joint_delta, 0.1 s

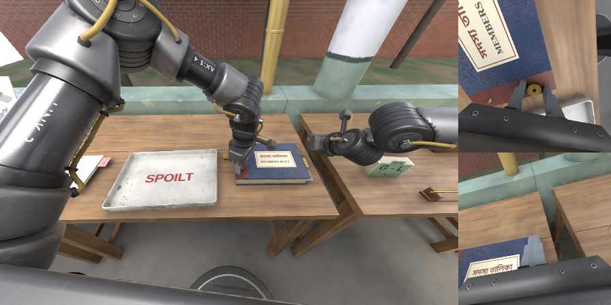R joints 109 47 -113 127 -52 -46 -29, 600 -258 123, 81 10 -57, 13 -99 0, 0. L joints 122 -7 -127 98 -45 27 -100, 487 -1 64, 0 0 -100, -91 42 0, 35. Torso joints 625. Base. Head 6 46. Camera 130 8 502, 69 7 -72, 10 -99 0

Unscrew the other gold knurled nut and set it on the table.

R500500500500500500500500 L507495487503519503192500 B500500500
